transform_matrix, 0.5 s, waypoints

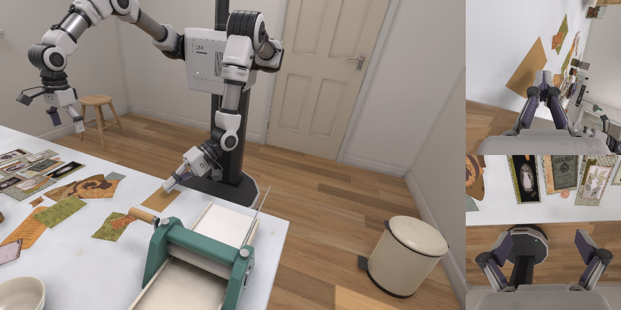R 680 -248 114, 0 0 -100, 0 -100 0, 96. L 703 152 37, 73 -46 -50, 43 -26 86, 0. Camera 1144 501 457, -82 -30 -49, -38 92 7
right matrix: 1.000 0.000 -0.002 0.680 0.000 -1.000 -0.001 -0.248 -0.002 0.001 -1.000 0.114; gripper: 0.096
left matrix: 0.526 0.431 0.734 0.703 0.851 -0.263 -0.455 0.152 -0.003 0.863 -0.505 0.037; gripper: 0.000

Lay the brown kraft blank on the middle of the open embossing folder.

right matrix: 1.000 0.000 -0.001 0.680 0.000 -1.000 -0.001 -0.248 -0.001 0.001 -1.000 0.115
left matrix: 0.527 0.429 0.734 0.712 0.850 -0.263 -0.457 0.143 -0.003 0.865 -0.503 0.021
